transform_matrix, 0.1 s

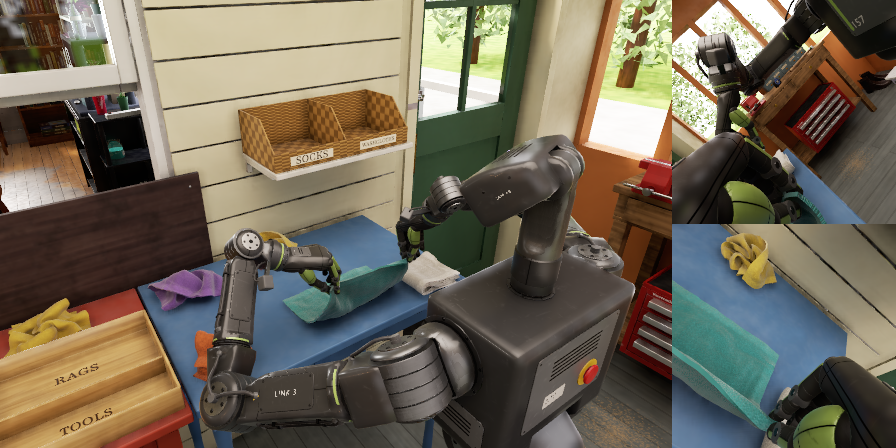R 421 -125 933, -5 -1 -100, 100 -2 -5, 0, tips 18 45 124, 21 58 128, 5 42 121, -12 47 122, -28 49 109. L 418 109 935, -4 -43 -90, 33 85 -42, 0, tips 17 -43 124, 25 -56 127, 5 -51 127, -12 -50 120, -28 -49 110. Base. Camera -296 553 1536, 74 -48 -46, -55 -83 -2
right matrix: 0.016 0.999 -0.049 0.421 1.000 -0.016 -0.009 -0.125 -0.010 -0.049 -0.999 0.933; gripper: 0.000; thumb: 0.018 0.045 0.124; index: 0.021 0.058 0.128; middle: 0.005 0.042 0.121; ring: -0.012 0.047 0.122; little: -0.028 0.049 0.109
left matrix: -0.944 0.327 -0.044 0.418 0.313 0.848 -0.428 0.109 -0.103 -0.418 -0.903 0.935; gripper: 0.000; thumb: 0.017 -0.043 0.124; index: 0.025 -0.056 0.127; middle: 0.005 -0.051 0.127; ring: -0.012 -0.050 0.120; little: -0.028 -0.049 0.110
base: 0.000 0.000 0.000

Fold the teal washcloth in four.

right matrix: 0.016 0.999 -0.050 0.420 1.000 -0.016 -0.009 -0.125 -0.010 -0.050 -0.999 0.932; thumb: 0.019 0.074 0.108; index: 0.019 0.032 0.117; middle: 0.005 0.041 0.120; ring: -0.012 0.048 0.122; little: -0.028 0.050 0.109
left matrix: -0.945 0.325 -0.048 0.417 0.313 0.847 -0.430 0.109 -0.099 -0.421 -0.902 0.935; thumb: 0.019 -0.073 0.109; index: 0.019 -0.035 0.117; middle: 0.005 -0.038 0.120; ring: -0.012 -0.049 0.119
